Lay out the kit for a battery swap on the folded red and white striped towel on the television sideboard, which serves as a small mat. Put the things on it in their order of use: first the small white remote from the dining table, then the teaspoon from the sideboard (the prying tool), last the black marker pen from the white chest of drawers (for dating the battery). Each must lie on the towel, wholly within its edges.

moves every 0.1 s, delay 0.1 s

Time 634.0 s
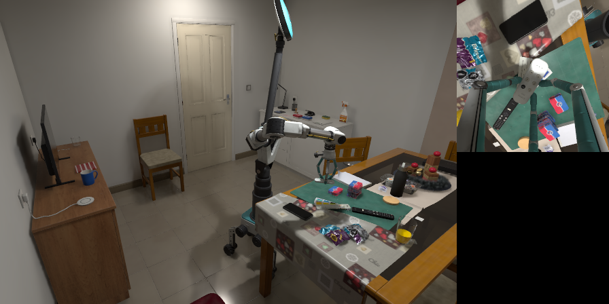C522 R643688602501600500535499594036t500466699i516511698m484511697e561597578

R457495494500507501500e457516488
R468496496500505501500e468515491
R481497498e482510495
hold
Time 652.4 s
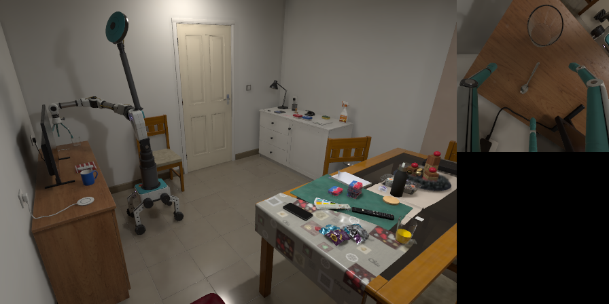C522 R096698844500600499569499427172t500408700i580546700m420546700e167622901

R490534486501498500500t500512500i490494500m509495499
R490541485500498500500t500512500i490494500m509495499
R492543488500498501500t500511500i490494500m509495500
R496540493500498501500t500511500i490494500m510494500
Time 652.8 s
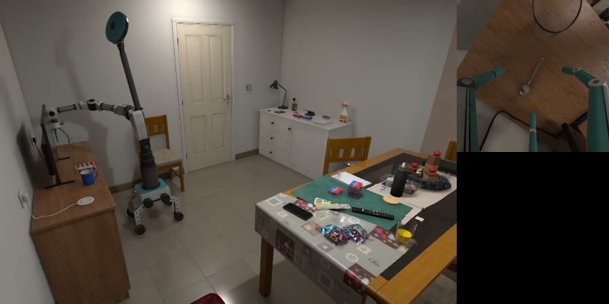C522 R092710840500600500570500429140t500425700i566538700m433539699e164627895

R499533497t500512500i490494500m511494500
R501523499t500511500i490494500m510494500
Rt500511500i490494500m510494500
Rt500512500i490494500m511494500
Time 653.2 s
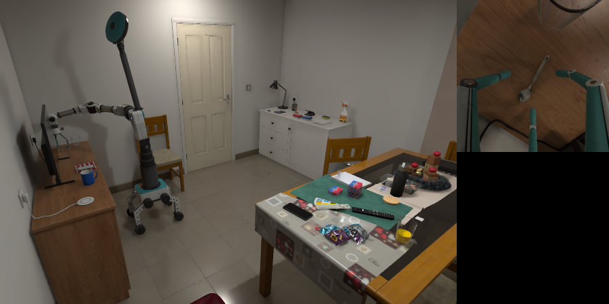C522 R091722839500600501571500430111t500439700i554531700m445532699e163634892

Rt500512500i489494500m510494500
Rt500512500i489494500m510494500
Rt500512491i489494495m510494497
Rt500512481i489494484m510494489
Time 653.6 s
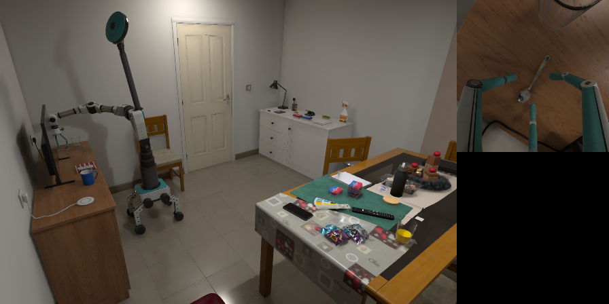C522 R091722839500600500571501430080t500455699i540523699m458524699e163634892

Rt500512470i490494473m510494479
Rt500511477i491495474m511494472
Rt500511487i492495484m509495479
Rt500510497i491495494m508495489
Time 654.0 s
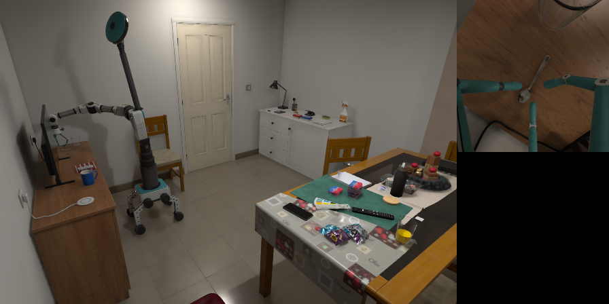C522 R091722839500600500571501430045t500472668i525515670m474515673e163634892

Rt500505500i495497499m507496498
Rt500503500i496498500m504497500
Ri498499500m501500500
Rt500505498i494497498m504498498
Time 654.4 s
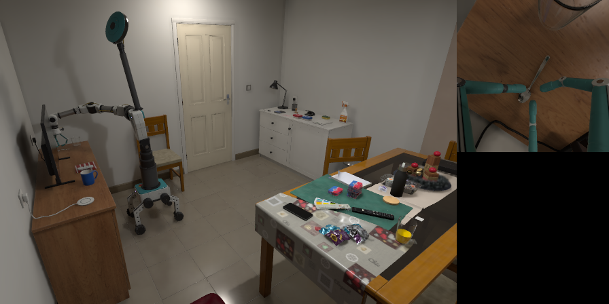C522 R091722839500600500571501430030t500479667i518511668m481510667e163634892

Rt500501499i498499499m502499499
Rt500500501i501500500m501499500
R502500499
R503508499t500499501
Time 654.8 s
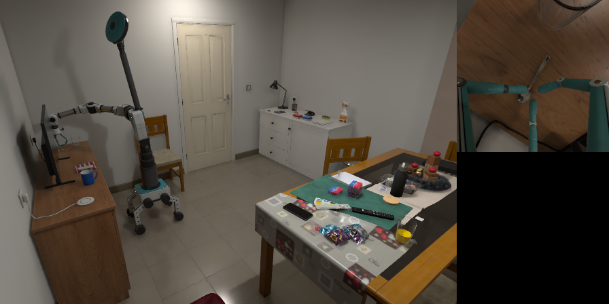C522 R091722839500600500571501430026t500481667i516509667m483510667e163634892

R503517499
R503522500
R502521500
R502516500
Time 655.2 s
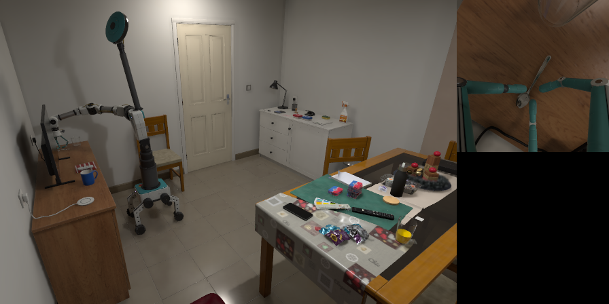C522 R092728839500600500571500430027t500480668i518510667m483510667e163637892

R502511500
R501506499
hold
hold
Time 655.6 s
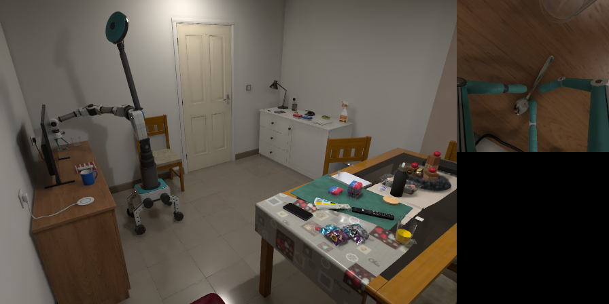C522 R092732839500600500571500430027t500480668i518510667m483510667e163639891

hold
Rt500503500i498499501m502499501
Rt500505500i496498501m504498501
Rt500505500i496498500
Rt500505500i495498500m505497500
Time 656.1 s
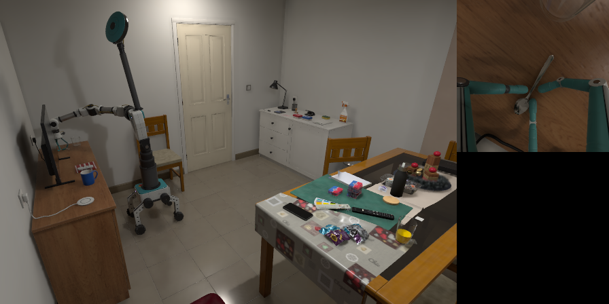C522 R092732839500600500571501430021t500484668i515508668m486508668e163639891

Rt500505500i495498500m505497500
Rt500505500i495498500m505497500
Rt500505500i496497500m505497500
Rt500505500i496497500m505497500
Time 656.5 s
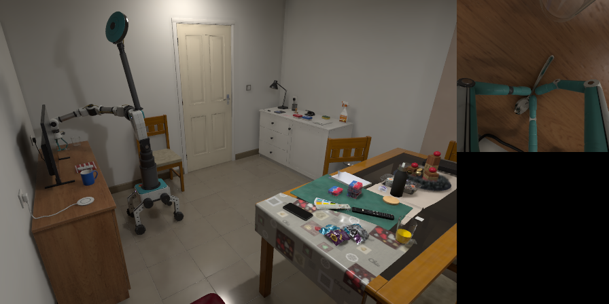C522 R092732839500600500571501430008t500490668i509506668m491505668e163639891

Rt500499500i496497500m505497500
R502499500i495497499m505497499
Rt500499499i495496499
Rt500505498i497498498m502498498
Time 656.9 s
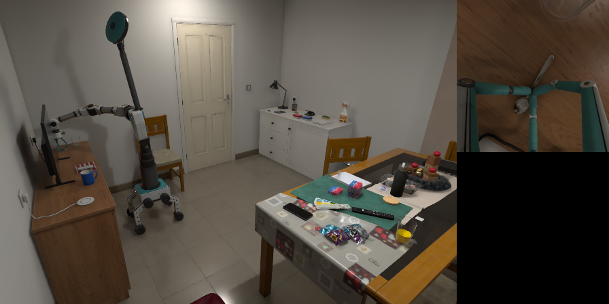C522 R092732839500600500571501430002t500489668i506503668m496503668e163639891

R502498500t500507497i496498496m504497497
R502495500
R502490500
R503482500m504497497
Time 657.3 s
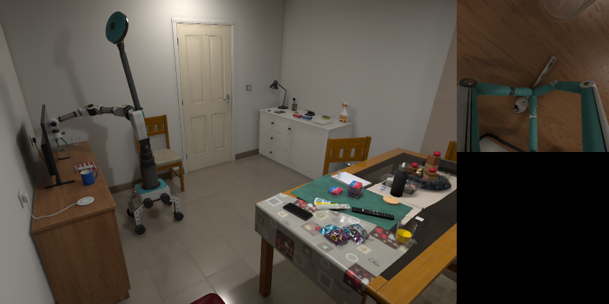C522 R092732839500600500571501430000t500492667i505504668m496503667e163639891

R505474500
R512465501
R520460503499500499500e504479517
R523462504e505479519
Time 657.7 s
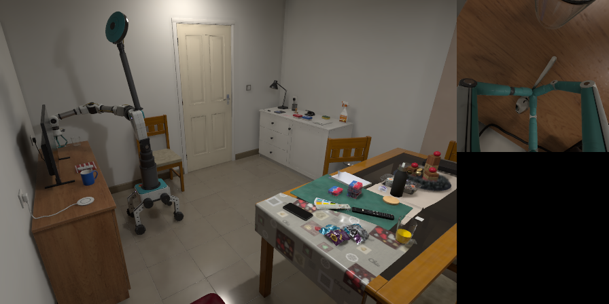C522 R095721839500600500571500430000t500492667i505504668m496503667e164633896

R522469503
R515481502
hold
hold
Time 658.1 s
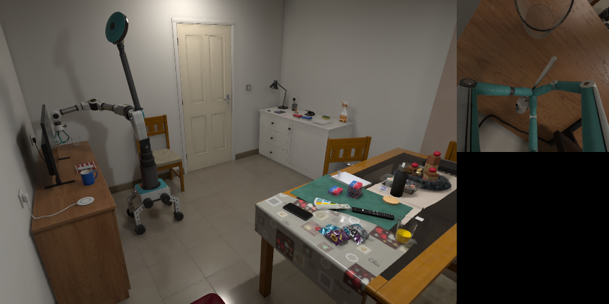C522 R100714840500600499572499430000t500492667i505504668m496503667e165628901

hold
hold
R513498499
R526498499500501500500
R541497499500502500500
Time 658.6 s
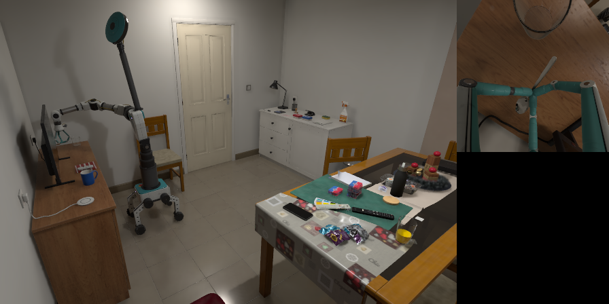C522 R101714840501600499571499430000t500492667i505504668m496503667e166628901

R552497499
R559498495500502500500
R563498489500502500500
R561498480501503499500e504493508
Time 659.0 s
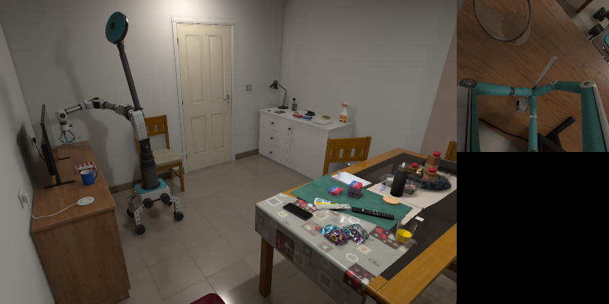C522 R116713839500600499570500429000t500492667i505504667m496503667e169626911

R558499470e499493494
R551501459500502499500e495491481
R545502452500502499500e491494470
R541502448500503500500
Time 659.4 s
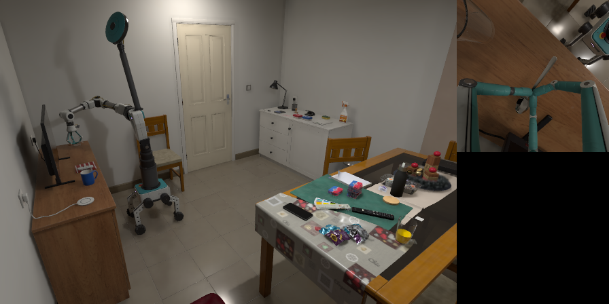C522 R136714830500600500568500427000t500492667i505504667m496503667e170623911

R539503447
R539503446500502500500
R538502446499502499500
R539502446499502499500e495496452
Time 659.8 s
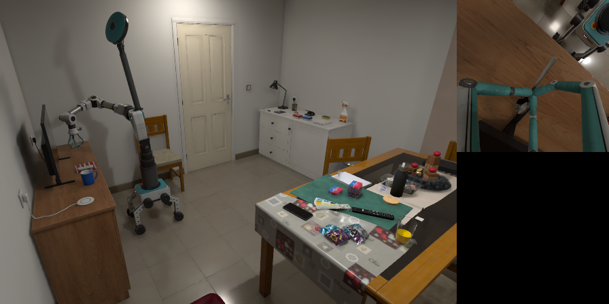C522 R149715812500600500566501425000t500492667i505504667m496503667e166620897

R538502446499503500500
R538502446
R538503446500503500500
R538503446
